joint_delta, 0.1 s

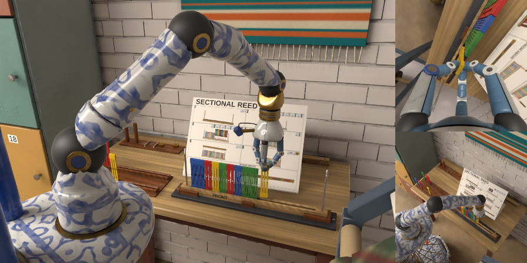R joints 33 43 22 86 -20 58 -24, 550 -163 156, -6 -1 -100, 94 33 -6, 4, tips 0 -12 146, 7 6 144, -6 6 144. Torso joints 586. Base. Camera -251 -632 664, 67 63 -39, 67 -74 -3

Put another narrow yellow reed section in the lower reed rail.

R498501499501500498504499t500522486i494485493m509483491
